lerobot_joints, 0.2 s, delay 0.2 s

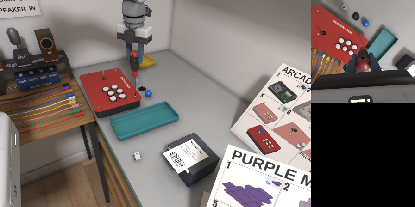R joints -26 35 93 0 51 166, 579 253 226, 1 1 -100, 64 -77 0, 31. Torso joints 570. Base. Camera 316 -346 554, 40 66 -63, 88 -48 6
{"j1.pos": -25.9, "j2.pos": 34.8, "j3.pos": 93.2, "j4.pos": 0.3, "j5.pos": 51.4, "j6.pos": 166.1, "grip.pos": 28, "t1.pos": 570.2, "forward.pos": 0.0, "left.pos": 0.0, "turn_left.pos": 0.0}

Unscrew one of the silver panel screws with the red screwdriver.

{"j1.pos": -25.9, "j2.pos": 35.4, "j3.pos": 93.1, "j4.pos": 0.4, "j5.pos": 51.0, "j6.pos": 147.2, "grip.pos": 20, "t1.pos": 570.1, "forward.pos": -0.2, "left.pos": 0.0, "turn_left.pos": 0.0}
